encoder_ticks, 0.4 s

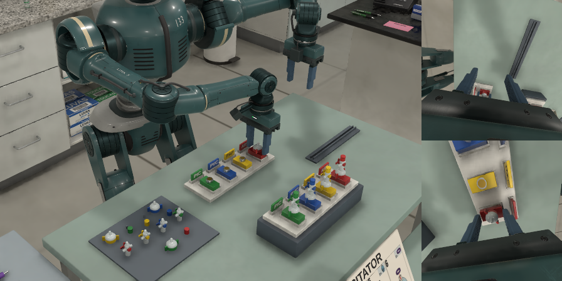R joints 81 -13 -91 74 -99 88 167, 383 155 48, 0 0 -100, -99 -16 0, 48. L joints 125 81 -111 124 -78 98 -36, 340 344 187, 0 -1 -100, 98 19 0, 60. Torso joints 420. Base. Camera 1382 -754 946, -67 50 -55, 59 81 1
2971,1905,1008,2887,926,3054,3952,48,3473,2972,782,3460,1162,3161,1635,60,420,0,0,2048

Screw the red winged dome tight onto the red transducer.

2980,1906,1002,2890,936,3048,3734,48,3473,2972,782,3460,1162,3161,1635,60,420,0,0,2048
